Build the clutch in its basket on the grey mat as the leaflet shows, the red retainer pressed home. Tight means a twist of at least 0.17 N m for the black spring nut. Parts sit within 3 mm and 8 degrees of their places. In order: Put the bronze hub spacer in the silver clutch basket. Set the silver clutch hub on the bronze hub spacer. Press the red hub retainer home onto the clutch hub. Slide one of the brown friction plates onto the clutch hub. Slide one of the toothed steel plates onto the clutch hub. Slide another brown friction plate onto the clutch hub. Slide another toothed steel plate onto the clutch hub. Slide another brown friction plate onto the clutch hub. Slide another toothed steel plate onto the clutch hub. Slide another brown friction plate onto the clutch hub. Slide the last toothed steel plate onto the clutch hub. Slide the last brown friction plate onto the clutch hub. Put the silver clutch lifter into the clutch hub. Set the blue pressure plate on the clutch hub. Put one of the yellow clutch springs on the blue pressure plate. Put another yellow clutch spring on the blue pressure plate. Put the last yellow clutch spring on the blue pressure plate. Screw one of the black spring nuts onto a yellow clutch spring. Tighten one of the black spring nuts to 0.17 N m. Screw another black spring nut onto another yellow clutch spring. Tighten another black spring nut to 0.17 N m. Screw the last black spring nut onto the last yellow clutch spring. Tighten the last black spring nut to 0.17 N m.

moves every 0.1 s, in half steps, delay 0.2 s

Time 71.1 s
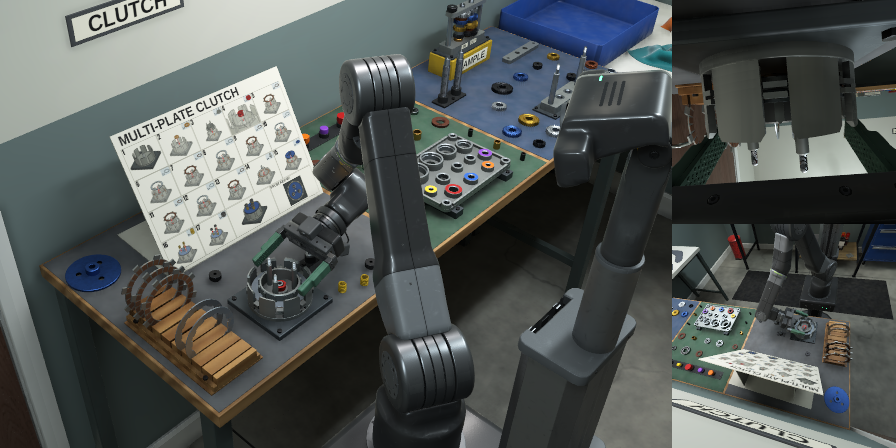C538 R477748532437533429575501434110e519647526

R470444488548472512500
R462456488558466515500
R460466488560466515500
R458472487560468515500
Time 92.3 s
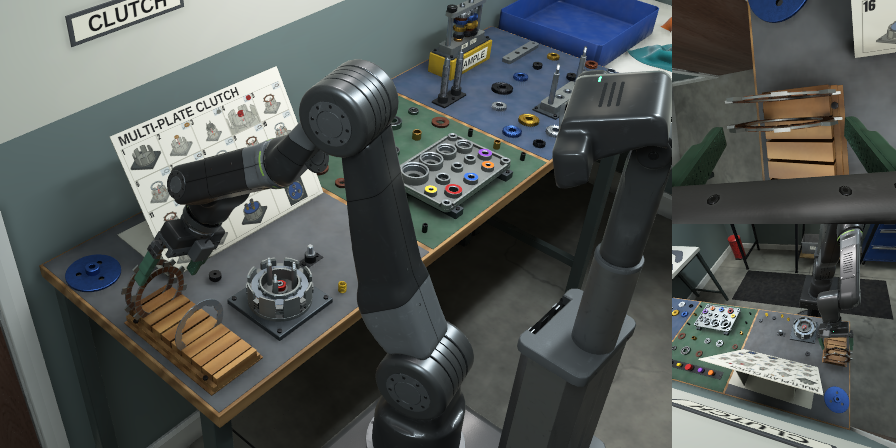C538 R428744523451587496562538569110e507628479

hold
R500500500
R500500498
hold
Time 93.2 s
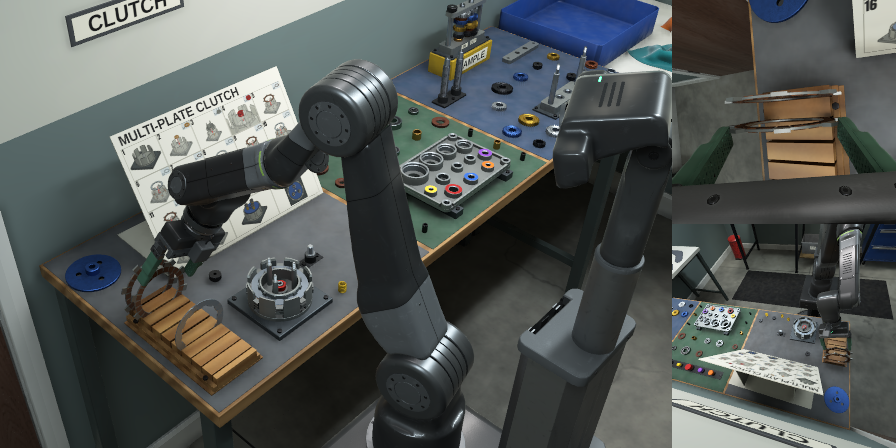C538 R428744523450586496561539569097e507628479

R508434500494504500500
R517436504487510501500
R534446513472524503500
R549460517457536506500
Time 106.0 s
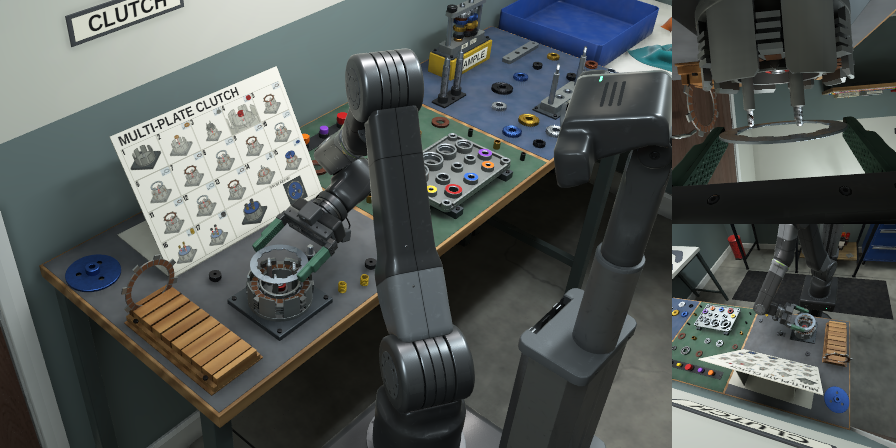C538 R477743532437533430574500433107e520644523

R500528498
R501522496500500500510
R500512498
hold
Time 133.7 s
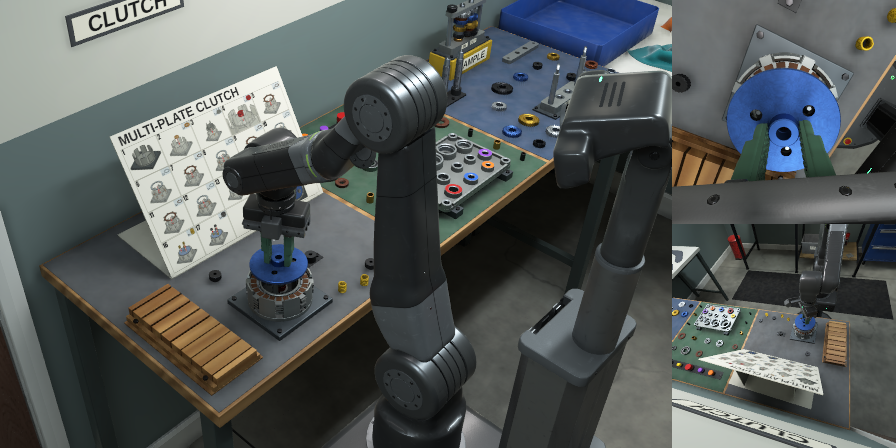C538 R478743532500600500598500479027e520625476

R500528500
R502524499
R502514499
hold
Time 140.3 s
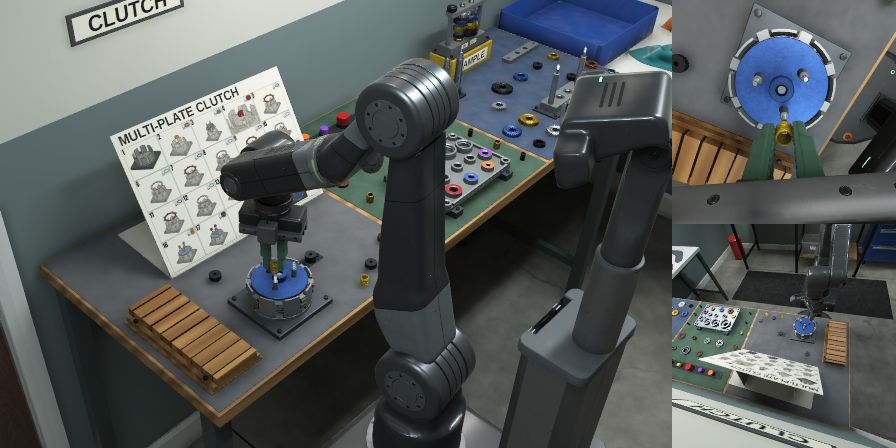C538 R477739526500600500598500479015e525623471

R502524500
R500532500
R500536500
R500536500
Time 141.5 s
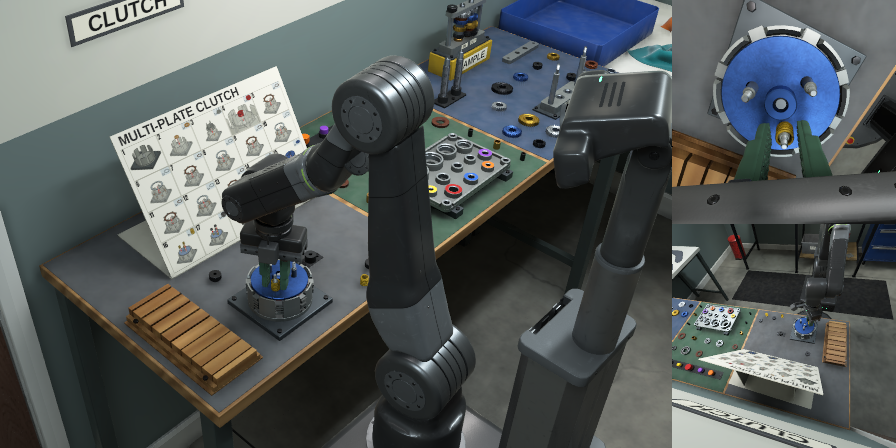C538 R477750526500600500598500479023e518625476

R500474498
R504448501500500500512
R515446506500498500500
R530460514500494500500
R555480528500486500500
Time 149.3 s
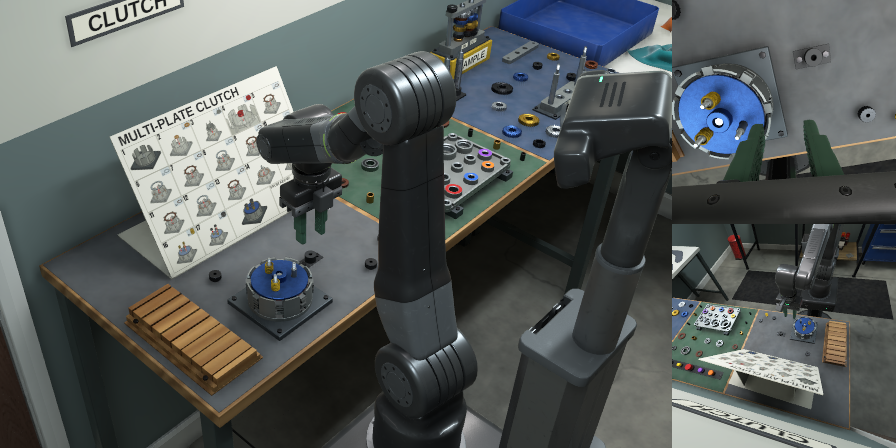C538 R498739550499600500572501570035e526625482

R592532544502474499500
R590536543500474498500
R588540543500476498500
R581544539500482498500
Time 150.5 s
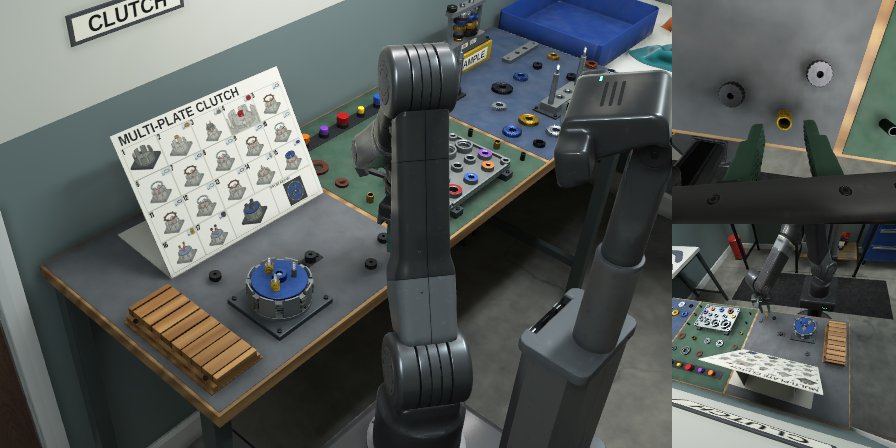C538 R536759568500600500546500589035e531632506

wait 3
R498512500
R498526500
R500530500
R500526498
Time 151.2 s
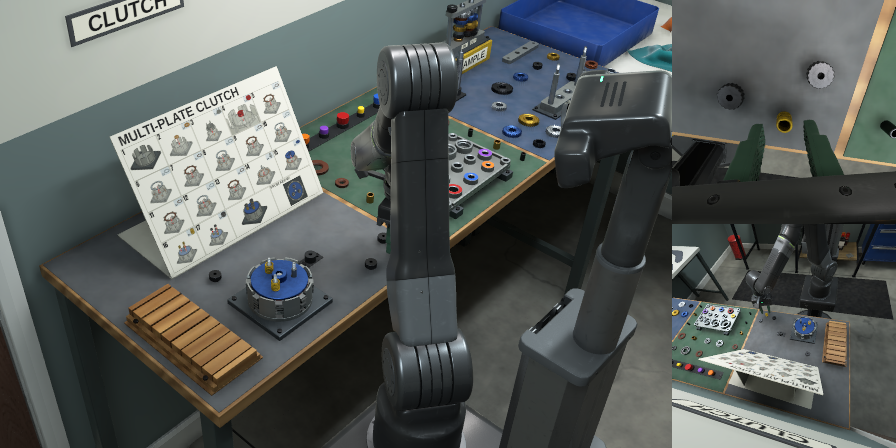C538 R535762568500600500546500589035e530633508

R499516498
R499504498
hold
R500498498502498500464
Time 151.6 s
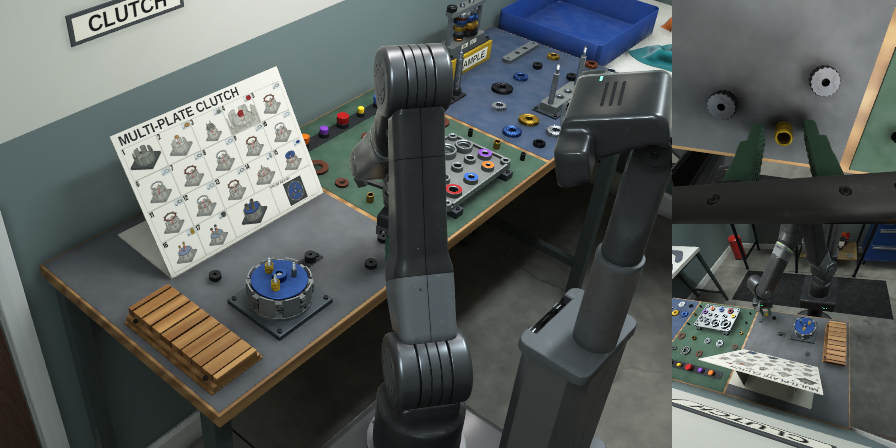C538 R535766568500600500546500589035e530635511

hold
R500500498500500500500
hold
hold
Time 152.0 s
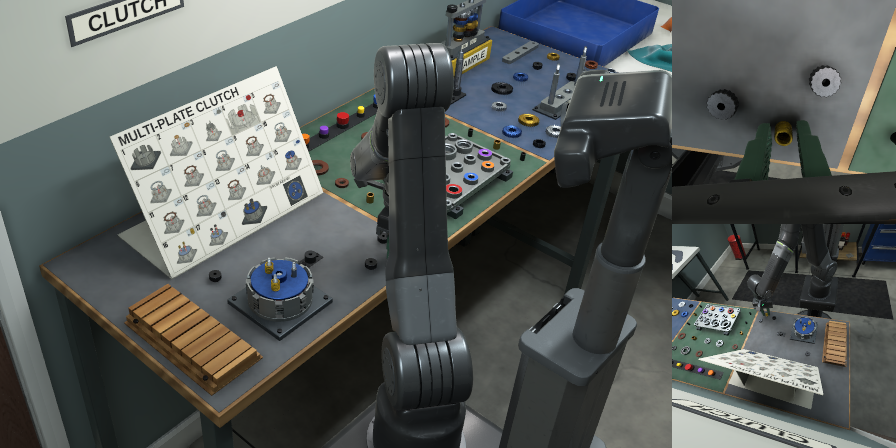C538 R536766568500600500545500589015e530635510

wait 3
R497482495
R492462492
R474450481500494500500
R452448467500488500500
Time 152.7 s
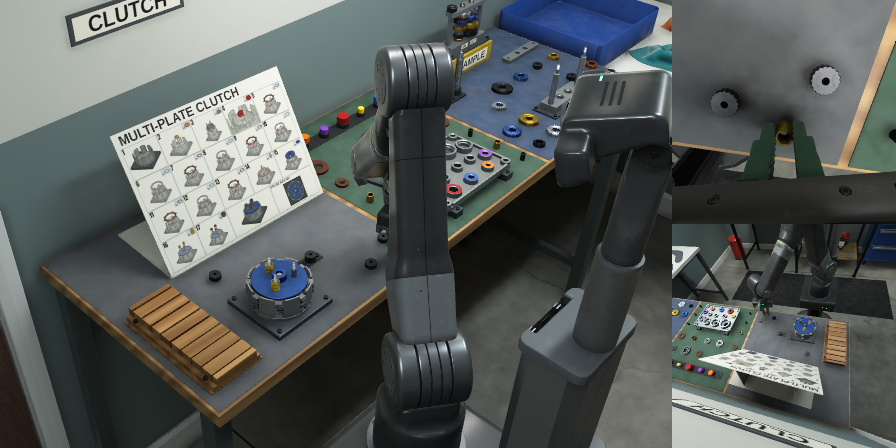C538 R535762568500600500545500589015e530633507

R435450455500480500500
R426454449500474500500
R421460445500472502500
R420462447500472502500
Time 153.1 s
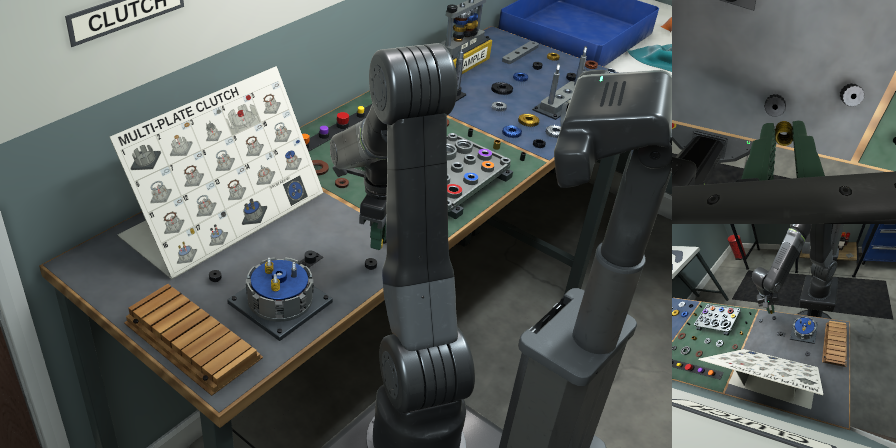C538 R522751559501600501532499595015e528627493

R420464447500472500500
R419464445498470500500
R419466445498472501500
R419470447500474502500
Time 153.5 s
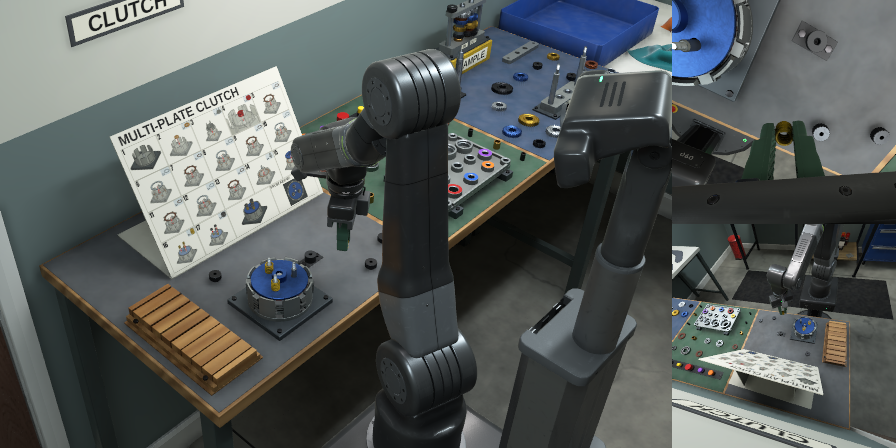C538 R504743547501600500510499599015e526624480

R425474452500480502500
R436480459500488502500
R459496473
R481508487
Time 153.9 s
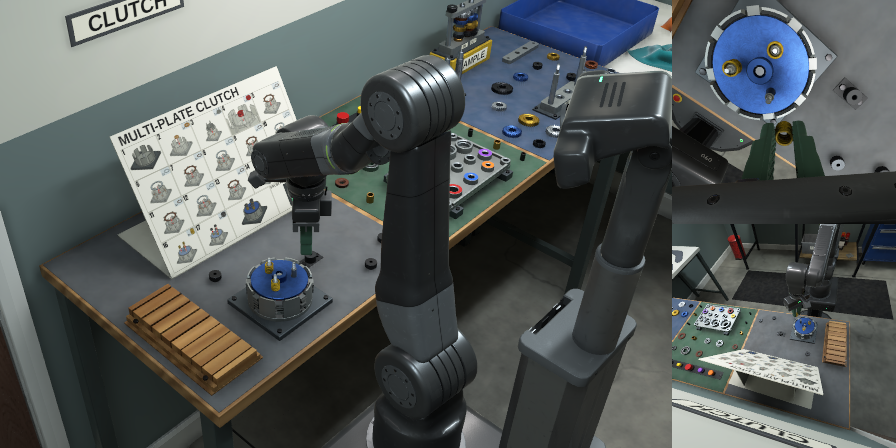C538 R488737537500600501495499600015e526623473

hold
hold
R500500500
hold
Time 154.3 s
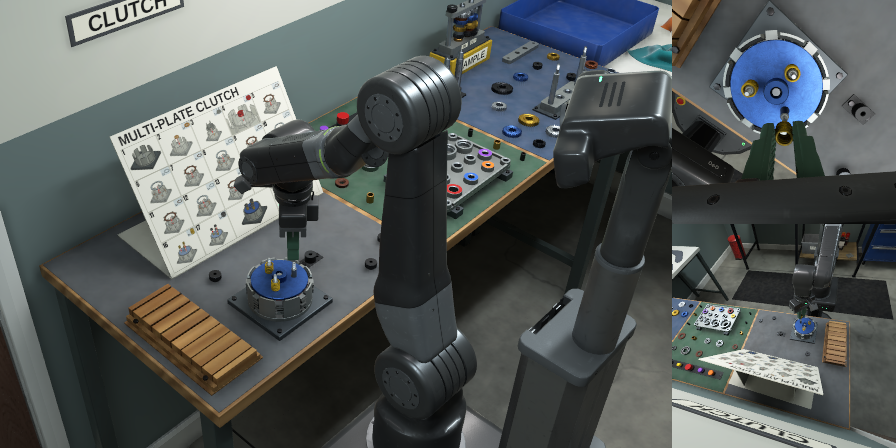C538 R485738535500600500495500600015e525623473

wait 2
R502500499
hold
R502500500
hold
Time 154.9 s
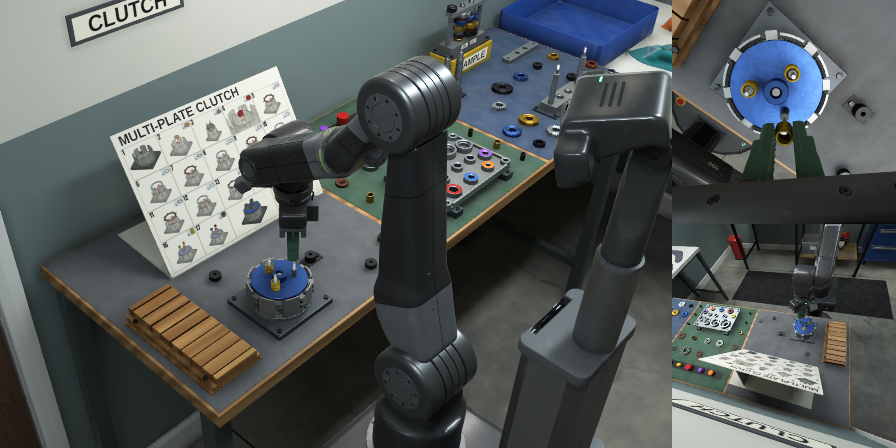C538 R485739535500600500495500600015e525623473

hold
hold
R500510498
R500522498
R500532500
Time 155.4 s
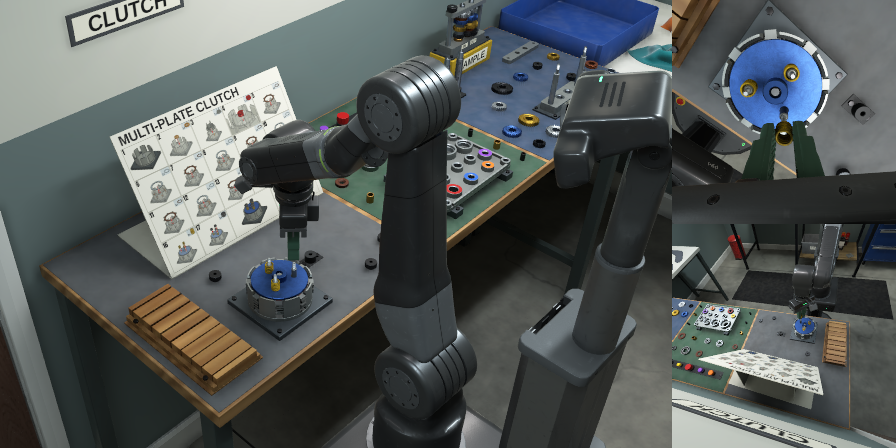C538 R485740535500600500495500600015e525624474

R500536500
R500536498
R500530498500500500510
R502518500500500500508
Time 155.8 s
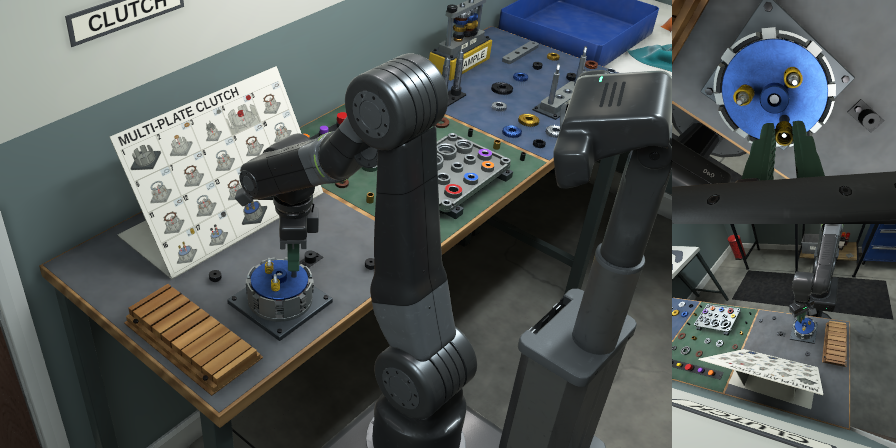C538 R485747535500600500495500600015e521625478

R502506500
hold
hold
hold
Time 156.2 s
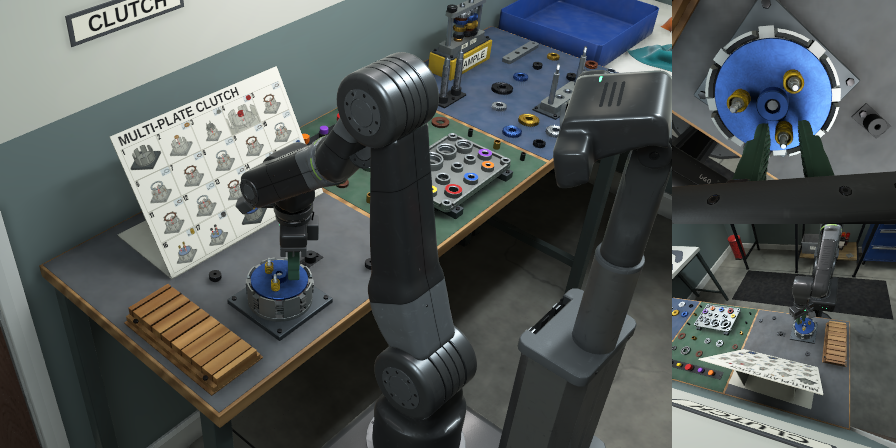C538 R485750535500600500495500600025e519625479

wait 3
R500476498
R498454500500498500520
R489452501500494500500
R475464508500488500500
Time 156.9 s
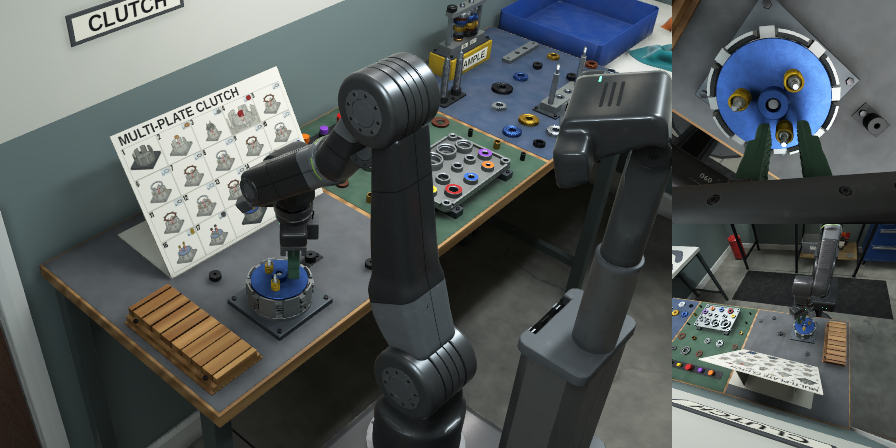C538 R485746535500600500495500600023e522624477

R448478518500466500500
R421492526500442500500
R408506530500426500500
R405516532500420500500
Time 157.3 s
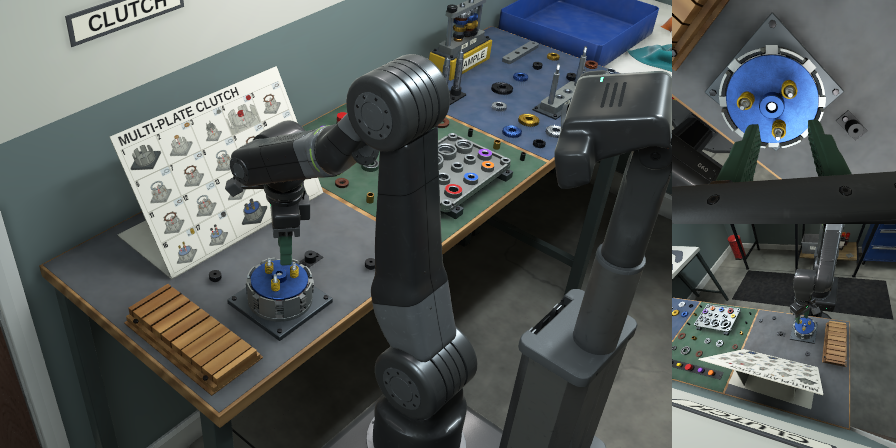C538 R477739538500600500475500597043e518626479

R408528530500418500500
R413538528502418500500
R428552525501428502500
R446562519500442502500
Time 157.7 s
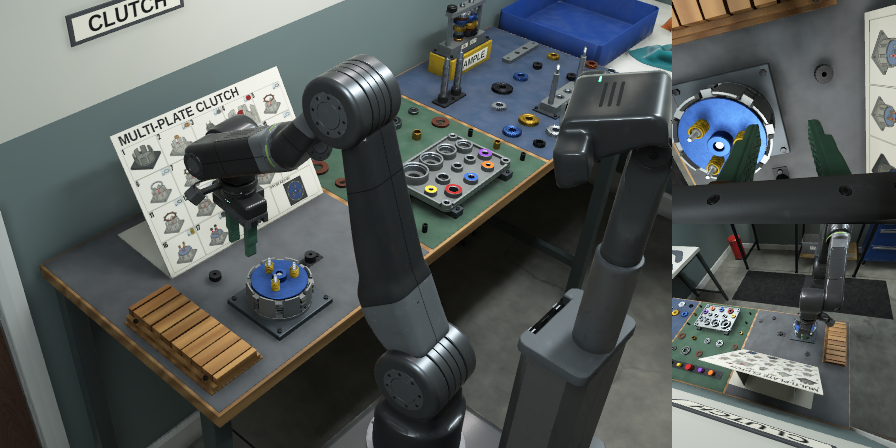C538 R456744545501600500424501565043e502633488

R470560511500466500500
R489548501502486500500
R500526498
R502508499
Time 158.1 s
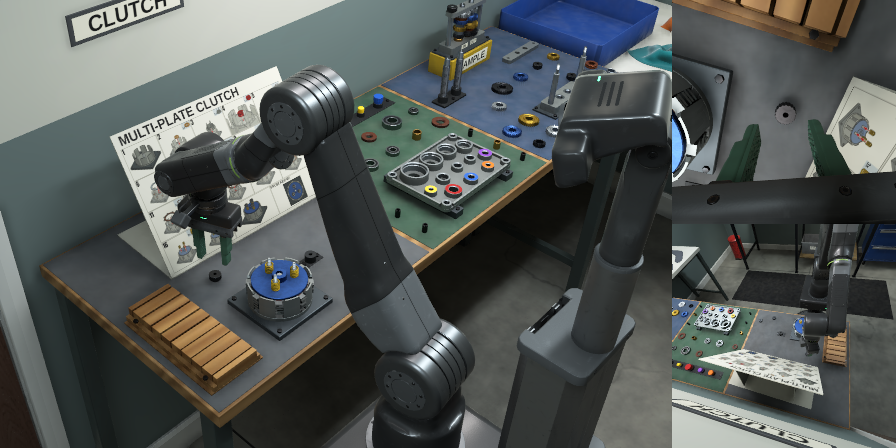C538 R445757549501600500406501534043e491640495

hold
hold
R502512500
R504526501
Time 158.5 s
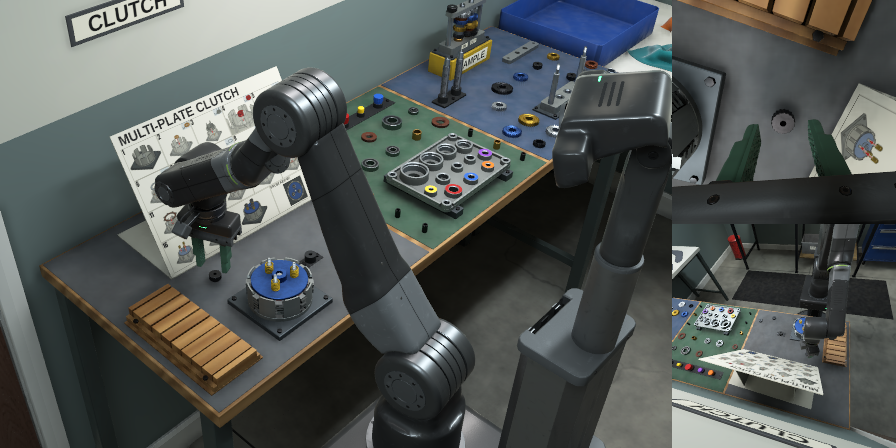C538 R445760549500600500406500533043e491640495

R504532501
R502528499500500502500
R500516498
R500504498
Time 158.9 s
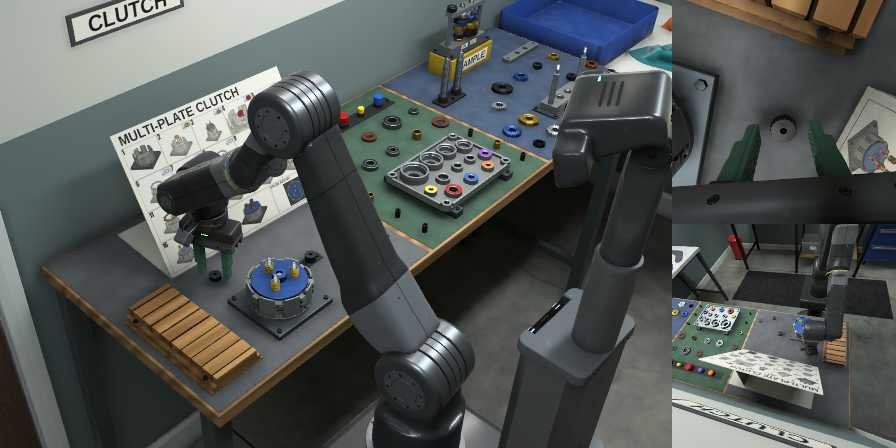C538 R445766549500600500406500533043e488643498

hold
R502498499500500500460
R502500500500500500460
R502500500500500500460
R500500498500500500460
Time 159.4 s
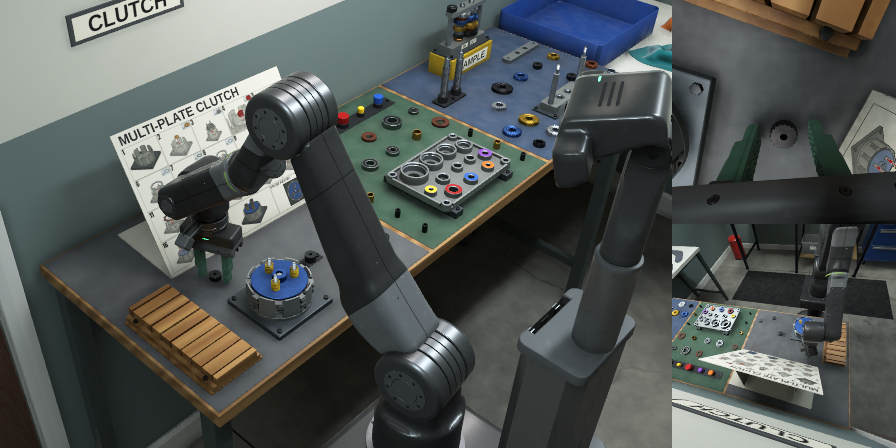C538 R445767549500600500406500533043e487643498

R500498498500500500476
hold
hold
hold
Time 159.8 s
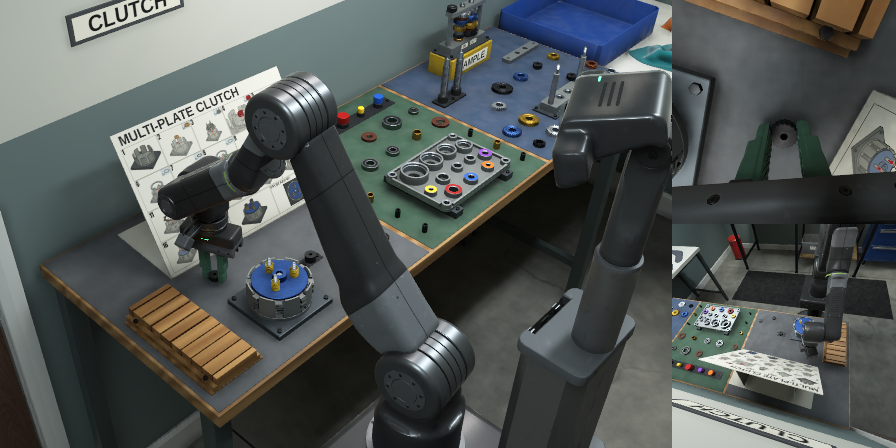C538 R445767549500600500406500533022e487643498

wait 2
R505470497500498500500
R510440494500490500500
R527424482500466500500
R545424468500442500500
R561430455500428500500
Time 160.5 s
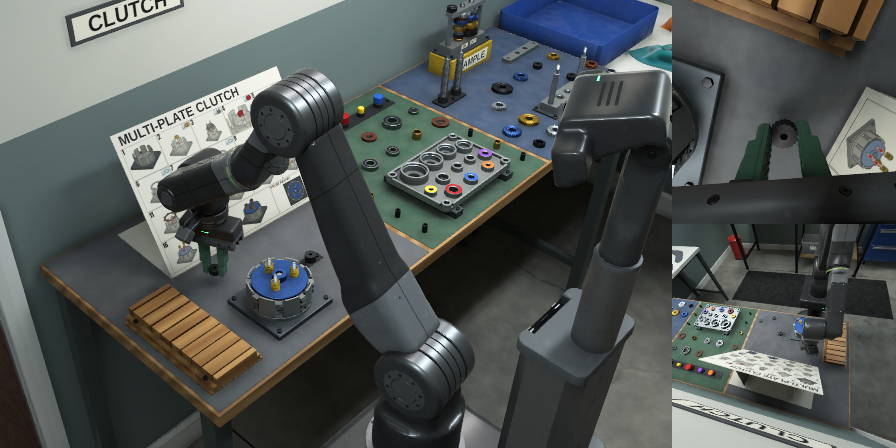C538 R447759548500600500403500526022e494637493

R571442448500422500500
R578454445500422500500
R580460444500424500500
R573470446500440498500
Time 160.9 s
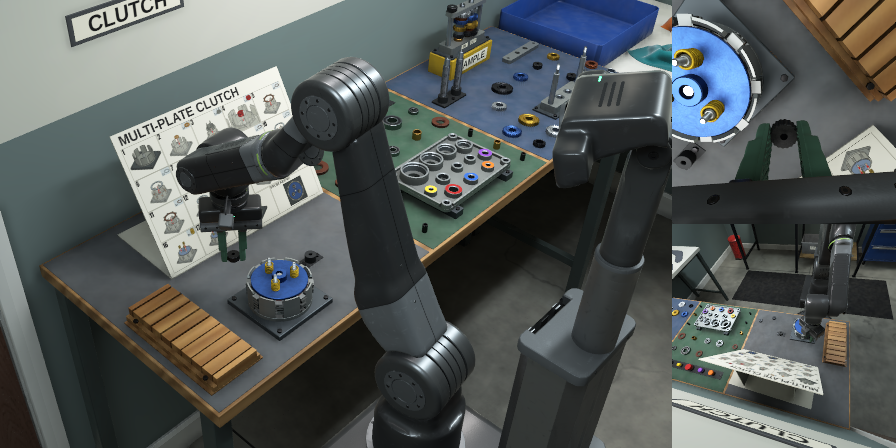C538 R461744538499600500404499471022e511628481

R563480454499458498500
R543496469498478500500
R522508485
R507508496
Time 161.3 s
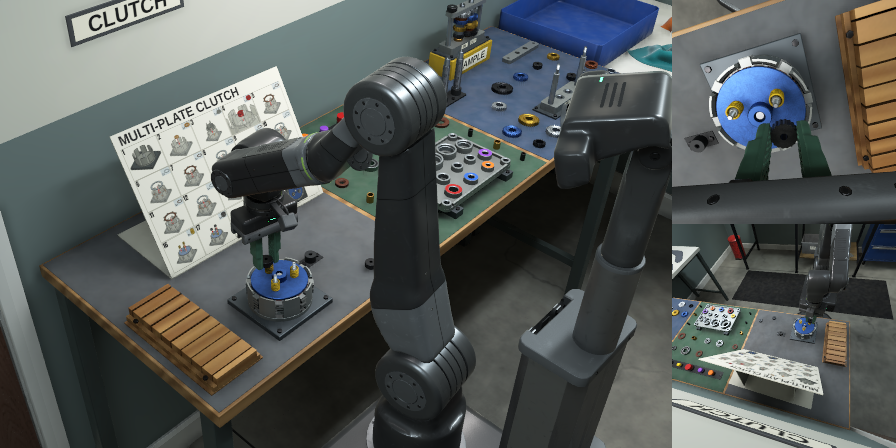C538 R476739527500600500423500436022e524623471

hold
hold
hold
R500508500
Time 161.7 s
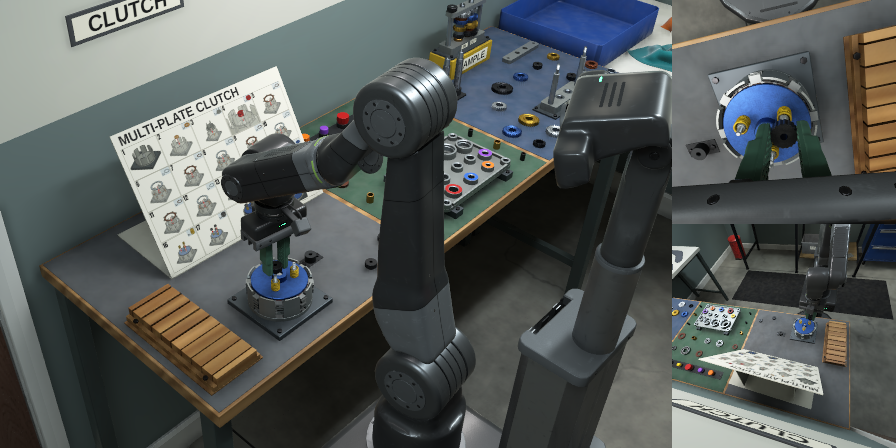C538 R477740526500600500424500435022e524623471

R500518500
R500524500
R500524500
R500514500
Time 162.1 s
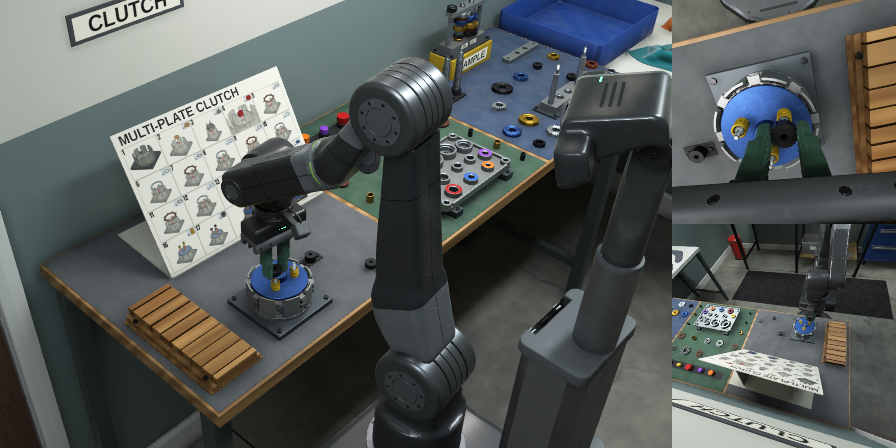C538 R477744526500600500424500435022e522624473

hold
hold
R500502498500548500500
R500502498500598500500
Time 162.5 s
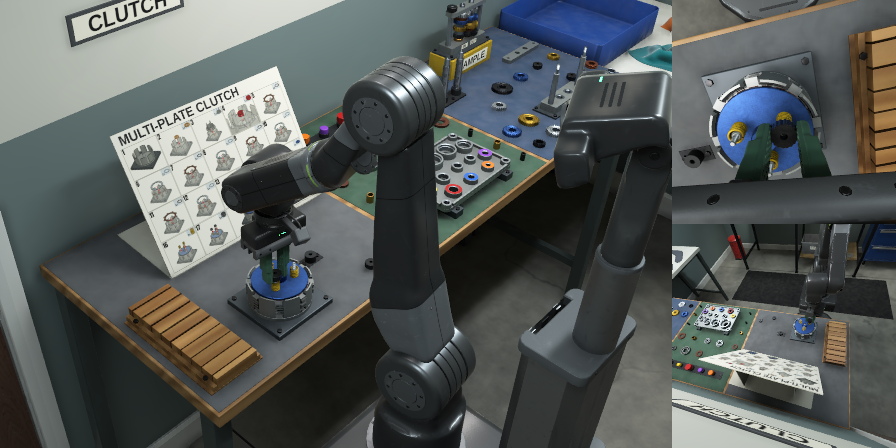C538 R477745526500600500424500435022e521624474

R500502498500616500500
R500502500500620500500
R500502500500620500500
R500502498500618500500
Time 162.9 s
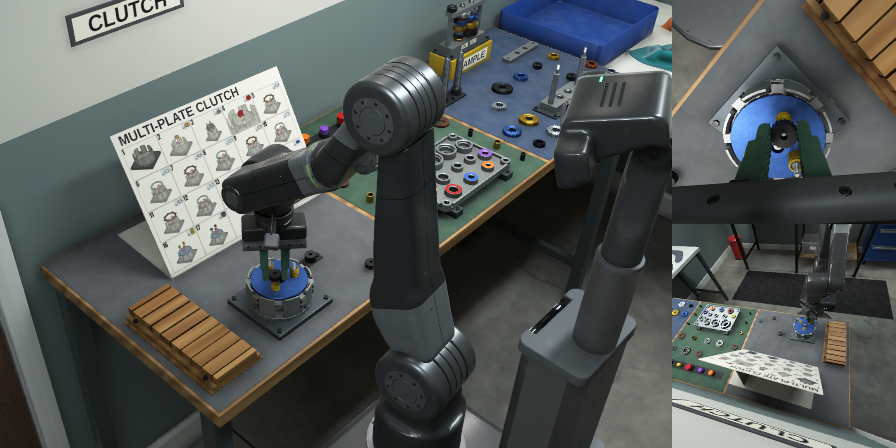C538 R477745526500600500401500511022e521624474

R500502498500618500500
R500502500500620500500
R500502500500620500500
R500502500500618500500
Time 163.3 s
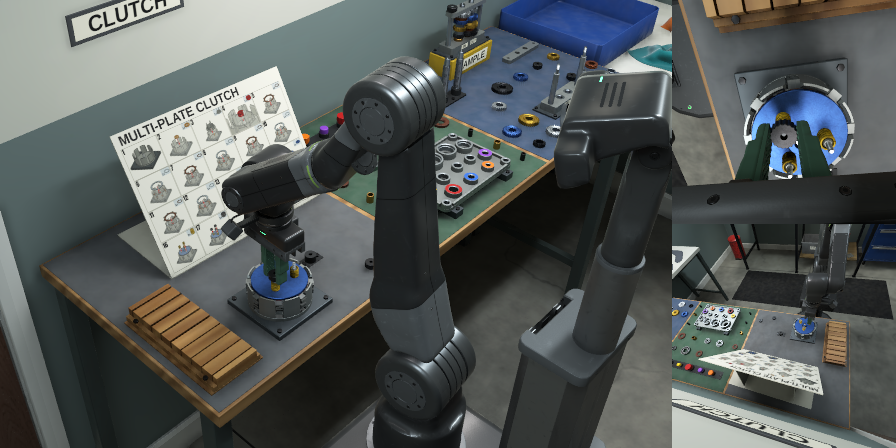C538 R477745526500600500447500585022e521624474

R500502500500618500500
R500502500500618500500
R500502500500618500500
R500502500500620500500
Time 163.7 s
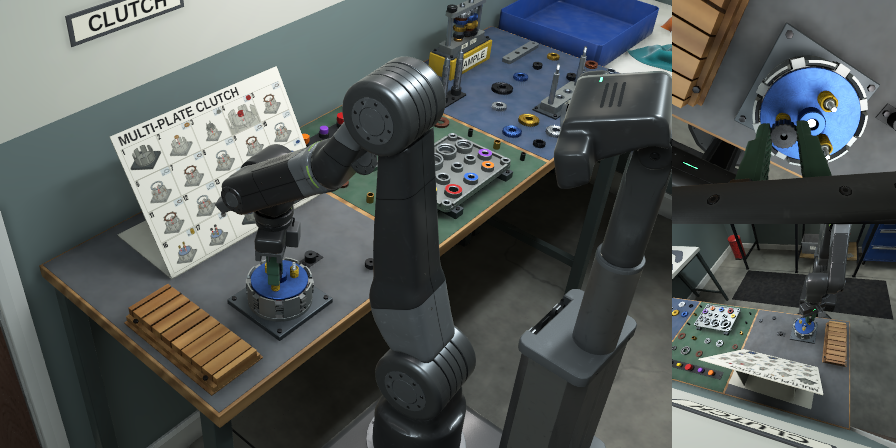C538 R477745526500600500533500595022e521624474

R500502500500620502500
R500502500500618502500
R500502500500618500500
R500502500500620500500
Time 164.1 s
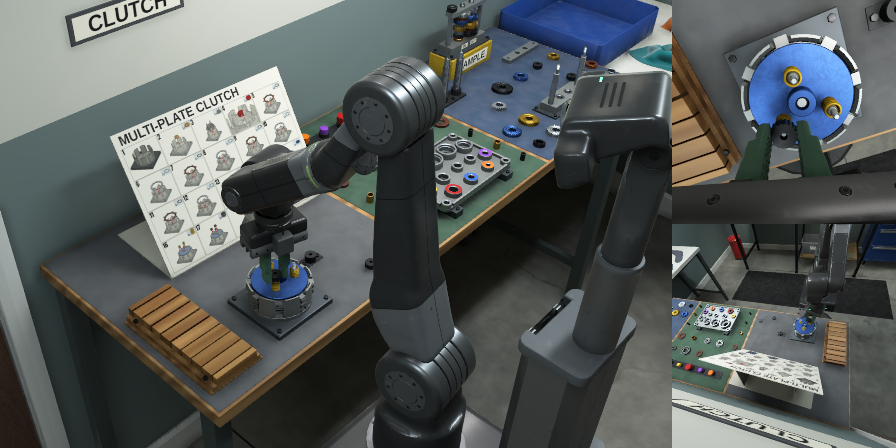C538 R477745526500600500594500533022e521624474

R500502500500620502500
R500502500500618500500
R500502500500618500500
R502502500502618500500
